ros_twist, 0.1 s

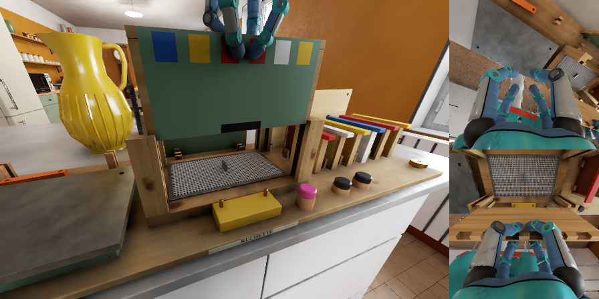R 372 -114 240, -2 -1 -100, -68 -73 2, 11, tips 0 -11 122, 12 0 122, 0 13 123, -13 0 122. L 409 168 259, 1 0 -100, 97 -22 1, 30, tips 0 22 123, 22 0 123, 0 -22 123, -22 0 123. Base. Head -17 24. Camera 165 -27 209, 87 -27 -41, -30 -96 0

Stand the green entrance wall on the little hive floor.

right_twist: {linear: {x: 0.000, y: 0.000, z: -0.087}, angular: {x: 0.00, y: 0.00, z: 0.00}}
right_gripper: {position: 0.000}
right_thumb: {thumb_x: 0.000, thumb_y: 0.000, thumb_z: 0.000}
right_index: {index_x: 0.000, index_y: 0.000, index_z: 0.000}
right_middle: {middle_x: 0.000, middle_y: 0.000, middle_z: 0.000}
right_ring: {ring_x: 0.000, ring_y: 0.000, ring_z: 0.000}
left_twist: {linear: {x: 0.000, y: 0.000, z: 0.000}, angular: {x: 0.00, y: 0.00, z: 0.00}}
left_gripper: {position: 0.030}
left_thumb: {thumb_x: 0.000, thumb_y: 0.000, thumb_z: 0.000}
left_index: {index_x: 0.000, index_y: 0.000, index_z: 0.000}
left_middle: {middle_x: 0.000, middle_y: 0.000, middle_z: 0.000}
left_ring: {ring_x: 0.000, ring_y: 0.000, ring_z: 0.000}
cmd_vel: {linear: {x: 0.000, y: 0.000}, angular: {z: 0.00}}
head: {pan: 0.00, tilt: 0.00}
